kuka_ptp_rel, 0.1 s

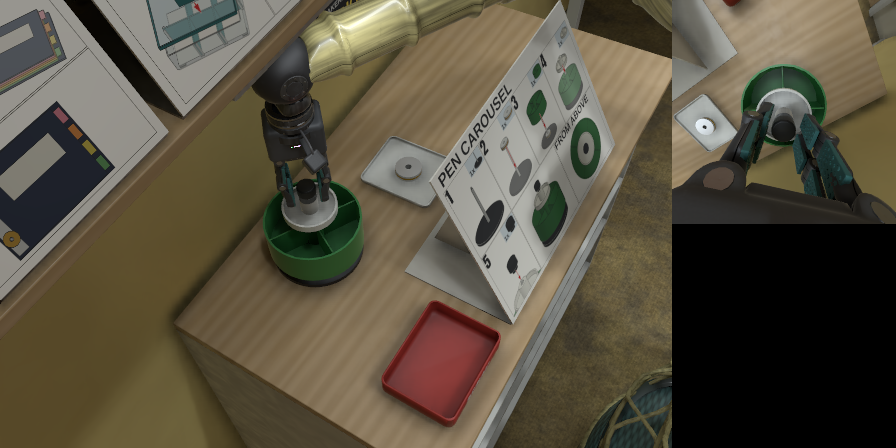R joints 119 1 70 66 -56 -86 -73, 806 199 178, 0 0 -100, 75 67 0, 38. Torso joints 430. Camera 343 685 1001, 38 -44 -81, -83 -55 -9

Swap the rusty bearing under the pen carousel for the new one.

PTP_REL {A1 1.01, A2 -0.39, A3 -1.71, A4 0.03, A5 1.76, A6 0.89, A7 10.82}
